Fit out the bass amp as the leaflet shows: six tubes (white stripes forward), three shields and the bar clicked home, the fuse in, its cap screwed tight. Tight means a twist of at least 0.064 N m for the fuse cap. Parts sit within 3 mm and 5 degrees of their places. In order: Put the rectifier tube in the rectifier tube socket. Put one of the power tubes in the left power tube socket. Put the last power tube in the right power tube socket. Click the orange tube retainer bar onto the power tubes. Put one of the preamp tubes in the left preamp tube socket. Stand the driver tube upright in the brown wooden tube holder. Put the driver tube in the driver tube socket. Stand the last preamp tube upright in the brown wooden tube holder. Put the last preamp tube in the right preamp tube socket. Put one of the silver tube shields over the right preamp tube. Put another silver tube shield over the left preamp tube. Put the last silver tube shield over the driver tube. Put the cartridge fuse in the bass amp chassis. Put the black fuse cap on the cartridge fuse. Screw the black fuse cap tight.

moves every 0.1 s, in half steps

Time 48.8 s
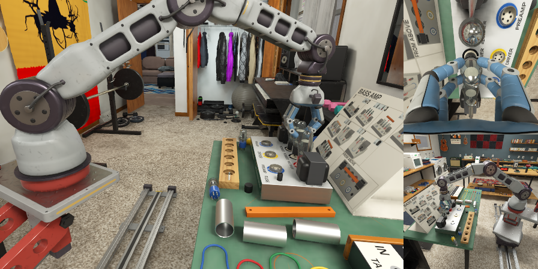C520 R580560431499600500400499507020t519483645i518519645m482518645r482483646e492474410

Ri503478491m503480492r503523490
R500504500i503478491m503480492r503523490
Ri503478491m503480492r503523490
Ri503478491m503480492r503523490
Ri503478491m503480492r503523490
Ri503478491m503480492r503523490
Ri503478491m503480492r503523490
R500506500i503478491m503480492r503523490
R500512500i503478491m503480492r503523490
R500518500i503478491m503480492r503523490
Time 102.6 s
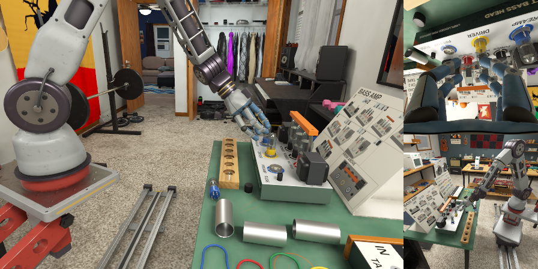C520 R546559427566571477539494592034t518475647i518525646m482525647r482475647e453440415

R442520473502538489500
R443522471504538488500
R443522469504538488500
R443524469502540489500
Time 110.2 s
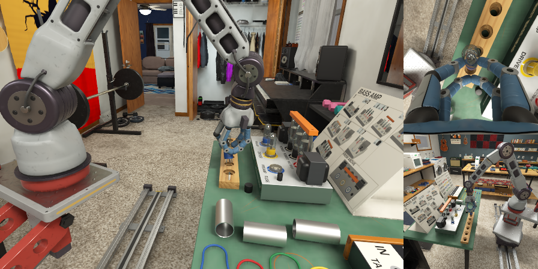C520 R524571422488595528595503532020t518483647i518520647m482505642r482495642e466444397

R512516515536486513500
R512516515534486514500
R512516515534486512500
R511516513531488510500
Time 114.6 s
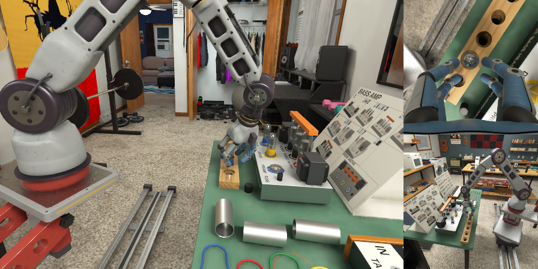C520 R528582427484594531588499548039t518473647i518528647m482527647r482473647e476453399

R500492506468486481500
R498494507468486481500
R498494505468484479500
R498494507468484479500
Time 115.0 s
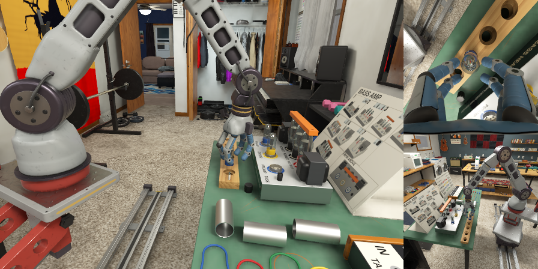C520 R528581428495600508582499558039t518473647i518528647m482527647r482473647e470449406

R498494507469484477500
R498494507469486477500
R498496507471486476500
R498496507471484476500
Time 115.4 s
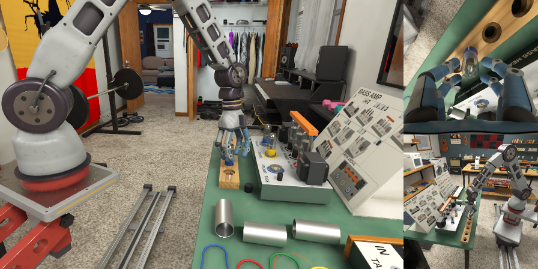C520 R528580429512599488575499566039t518473647i518528647m482527647r482473647e464446413

R498496505473484476500
R498496505472484474500
R496496506474484473500
R496498508473484471500
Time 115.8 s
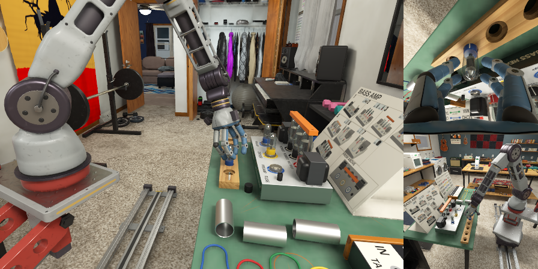C520 R528579430531591472567500574039t518473647i518528647m482527647r482473647e460445420

R498496505476486472500
R498498505478486472500
R497498503481488475500
R498500505485490482500
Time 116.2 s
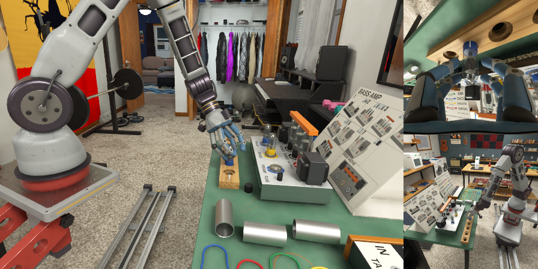C520 R527578430549579463560500580039t518473647i518528647m482527647r482473647e458446426

R499498503492494488500
hold
hold
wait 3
R497502503
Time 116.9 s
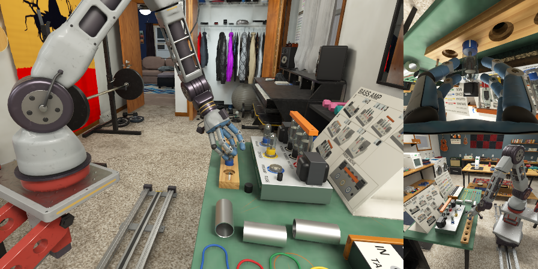C520 R527578431552576462559499581039t518473647i518528647m482527647r482473647e458447428

R495502504t500502500i500498500m500498500r500502500
R495502504t500506500i500495500m500494500r500505500
Rt500509500i500492500m500491500r500508500
Rt500510500i500490500m500489500r500510500
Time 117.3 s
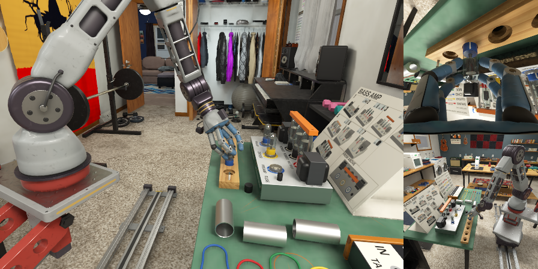C520 R527578431552576462559499581026t518480647i518522647m482521647r482478647e458447429

Rt500506500i500489500m500489500r500511500
Rt500500499i500500499m500494500r500505500
Ri500501499m500496500r500505500
Rt500515495i500481493m500485493r500514494
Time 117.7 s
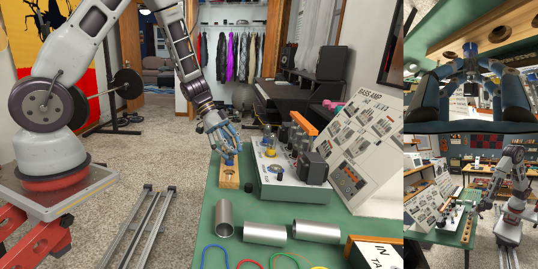C520 R527578431552577462559499581026t518480647i518522647m482512647r482487647e458447429

Rt500526489i500465484m500471483r500529484
Rt500533482i500454472m500464473r500536474
R500498500t500532483i500455473m500469478r500531478
R500484500t500531483m500471479r500530479
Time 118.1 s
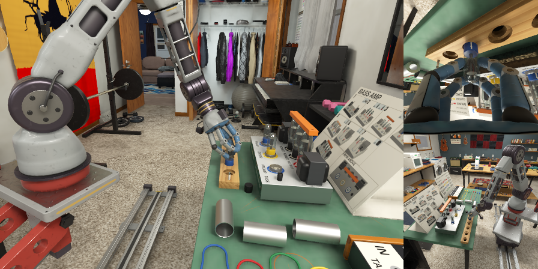C520 R527578431552576462559499581021t518483646i518520647m482504642r482494642e458447429

R500468500
R500462500m500470479
R500468500
R500480500
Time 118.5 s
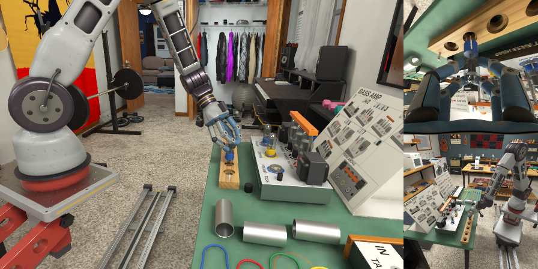C520 R526571431552577463559499581021t518483646i518520647m482504642r482494642e454443426

R500492500500502500500
hold
hold
hold
R510492492501492497500
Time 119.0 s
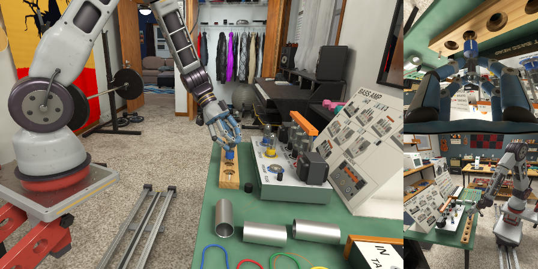C520 R527571431552577462560499580021t518483646i518520647m482504642r482494642e453443425

R522484484501484497500
R536472471501476497500
R548468460501468497500
R555462445501464497500
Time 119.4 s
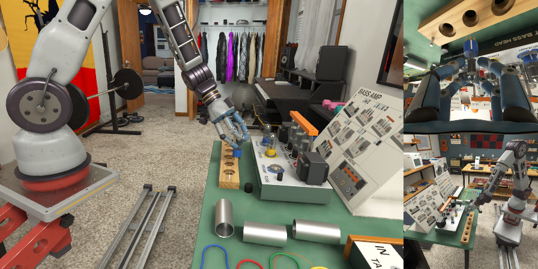C520 R534566426559576471546498589021t518483646i518520647m482504642r482494642e452440418

R559462437501464497500
R564466434501464497500
R569474436500462500500
R573484443499464503500
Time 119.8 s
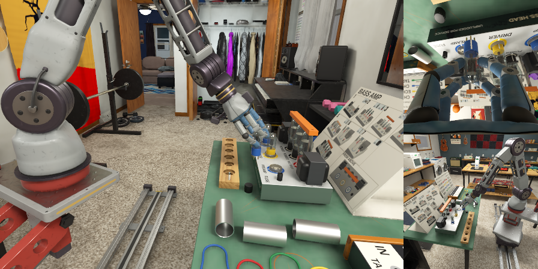C520 R547559414565575488522497598021t518483646i518520647m482504642r482494642e452437405

R570494453499468504500
R552508467499478504500
R532514483501488502500
R513512495500494500500
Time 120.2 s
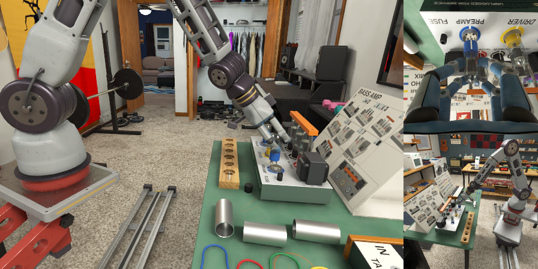C520 R558560407564577498505498600021t518483646i518520647m482504642r482494642e458439399

R506504498
hold
hold
hold
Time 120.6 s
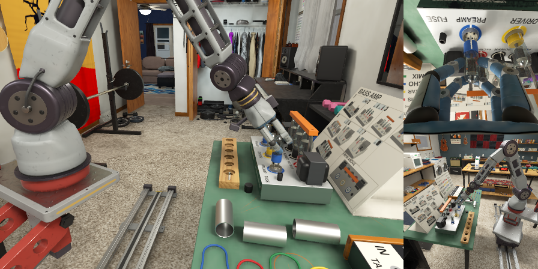C520 R558561407564577499504498600021t518483646i518520647m482504642r482494642e459440398

R501508502
R503516501503500501500
R503520501
R502516499
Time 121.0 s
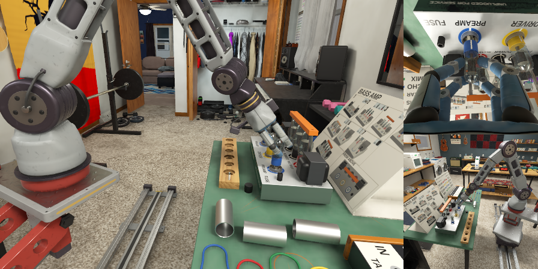C520 R559564407564577500504497600021t518483646i518520647m482504642r482494642e461441399

R500514500
R500514500
hold
R500504500
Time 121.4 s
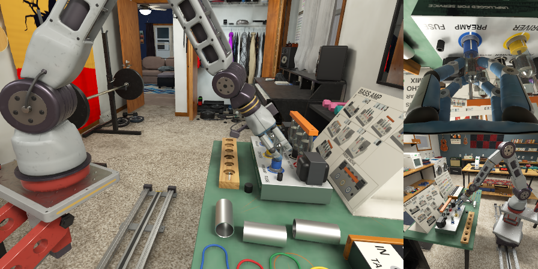C520 R559566407564577500504497600021t518483646i518520647m482504642r482494642e462442399

hold
hold
hold
R500508500i500454472
R500514500
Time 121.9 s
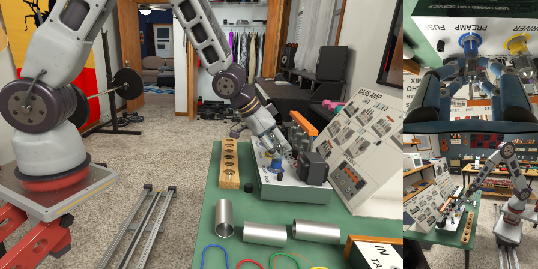C520 R559567407564577500504497600021t518483646i518520646m482504642r482494642e463442399

R503518501
R503516501
R504520501
R504522501
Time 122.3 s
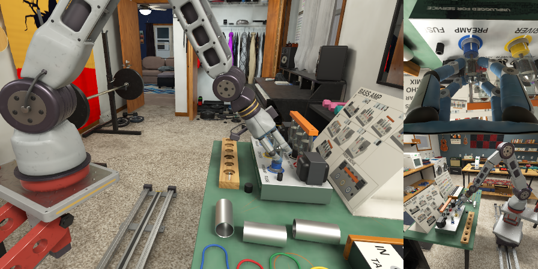C520 R559568407564577500504497600021t518484646i518520646m482504642r482494642e464443399

R504522501t501531483i500455473
hold
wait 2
R503514501
R499506503
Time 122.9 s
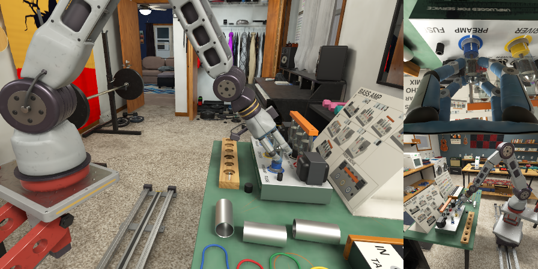C520 R559568406564577500504497600021t518484646i518521646m482504642r482494642e464443399

R499502503
R498500501t500524489i500464483m500477486r500524486
Rt500509497i500487496m500491496r500509496
Rt500500499i500500501m500499500r500500501
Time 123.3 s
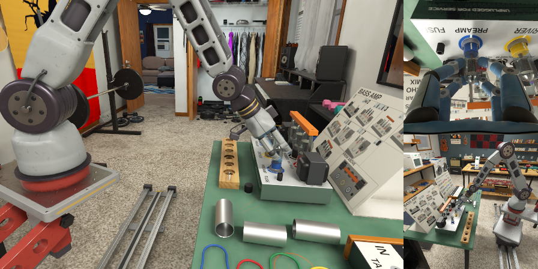C520 R559568407564577500504497600022t518483646i518521647m482504643r482494643e464443399

Ri500501500m500500499r500499500
Rt500500499m500500499
Ri500500499m500500499r500500499
Rt500498500i500502499m500502500r500498499
Rt500493500i500506499m500510501r500490501
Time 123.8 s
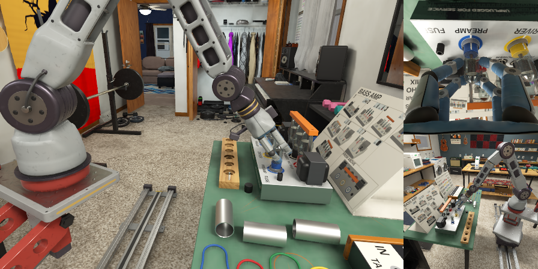C520 R559568407564577500504497600028t518479646i518524646m482507643r482491643e464443399

Rt500490501i500508500m500517503r500485503
Rt500494501i500505500m500516503r500486503
Rt500499500i500501500m500511502r500491502
Ri500498500m500506501r500495501
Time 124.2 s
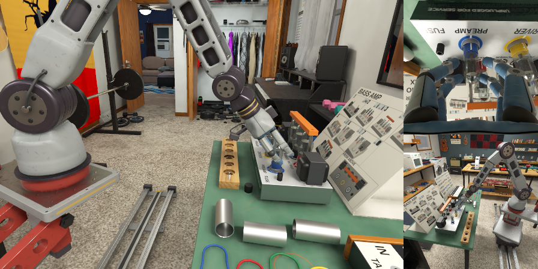C520 R559568407564577500504497600041t518472646i518529646m482524646r482476646e464443399

Ri500497500m500503501
hold
Rr500499500
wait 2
R492478501
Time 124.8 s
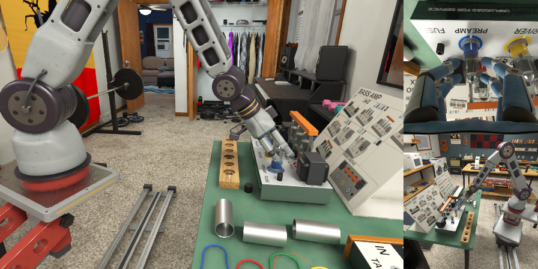C520 R559568407564577500504497600037t518473646i518527646m482526647r482474647e464443399

R483456500500502500500t501498500i500503500m500503500r500497500
R470444493502508499500t501494500i500506500m500506500r500494500
R464454487504514501500t500493500i500508500m500508500r500492500
R454472476506524500500
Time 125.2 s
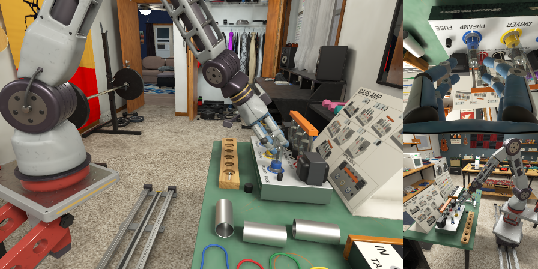C520 R552557405564577497511495599049t518467646i518533646m482532647r482468647e454437398

R450494466509534501500
R448510461510538503500
R455516461510538505500
R457520462508540506500
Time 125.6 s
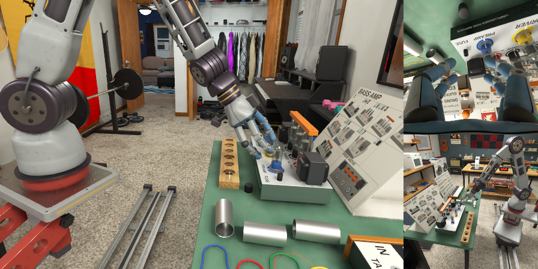C520 R543559397560579486536488592052t518466646i518535646m482534647r482466647e449434397

R462522462509540508500
R462522464509538508500
R464522464511538507500
R465522466510538509500
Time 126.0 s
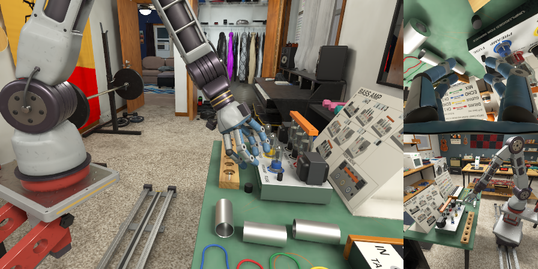C520 R535564389551583477560484578053t518466646i518535646m482534647r482465647e449434397

R467522467510538509500
R470522468510538509500
R471522470510538509500
R473520471510538511500
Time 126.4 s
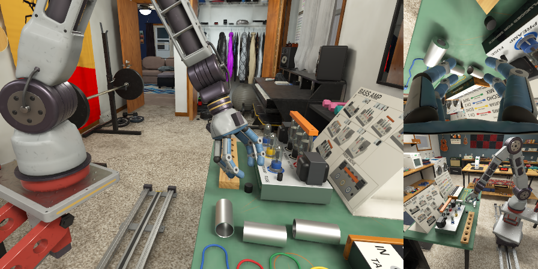C520 R528568383538588471580484558053t518466646i518535646m482534647r482465647e451435395

R473520471510538511500
R476518472510538511500
R474518475508538512500
R477516476508538512500
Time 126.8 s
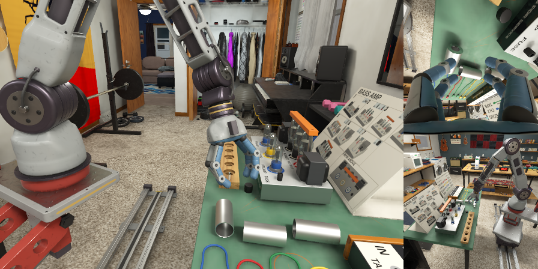C520 R523572377523592469593488534053t518466646i518535646m482534647r482465647e454437394

R477514476510536511500
R477514476510536511500
R477512476510538511500
R480512479508536512500
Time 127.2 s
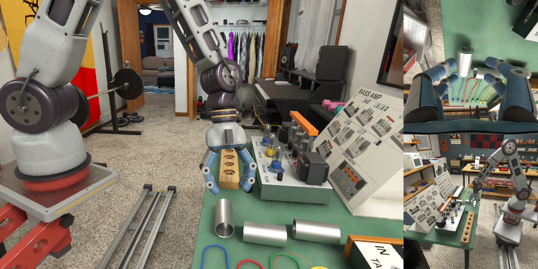C520 R518575373508596472600494508053t518466646i518535646m482534647r482465647e457438391

R481510481508532512500
R487516486505524509500
R492520488504516505500
R496516495
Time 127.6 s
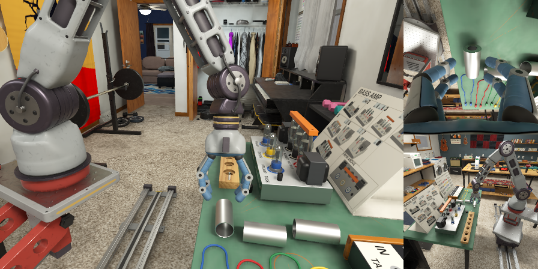C520 R515578370499597475600499493053t518466646i518535646m482534647r482465647e460440388

R499506498
hold
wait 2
R505514496498500501500
R508530491
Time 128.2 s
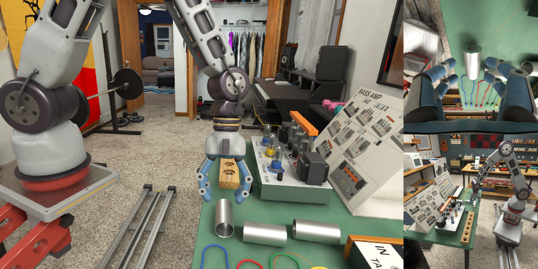C520 R515579370499597475600499493053t518466646i518535646m482534647r482465647e462441388

R508542491
R501542491499500498500
R500538494
R499530496
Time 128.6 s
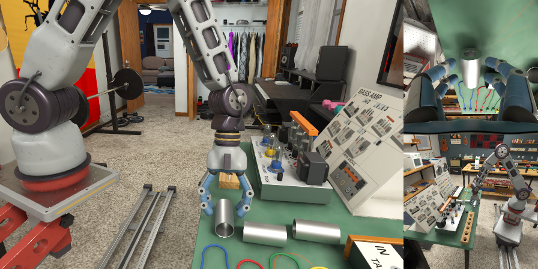C520 R516588368499597474600499493053t518466646i518535646m482534647r482465647e468446387

R499518498
hold
hold
Rt500501500i500499500m500498500r500502500
Rt500504500i500495500m500495500r500505500
